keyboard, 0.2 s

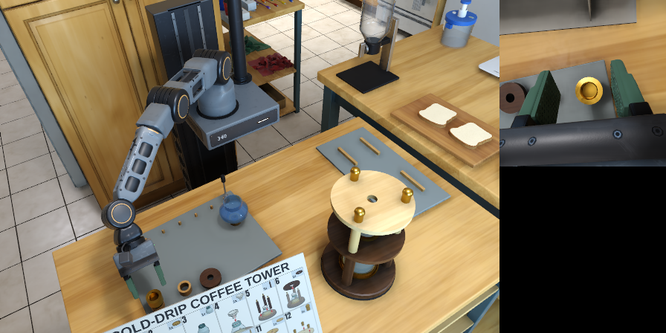R -302 856 496, 34 71 -62, -88 0 -48, 58. Base. Camera 1837, -5 69 72, 100 7 0

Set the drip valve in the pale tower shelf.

> d1 f11 s1
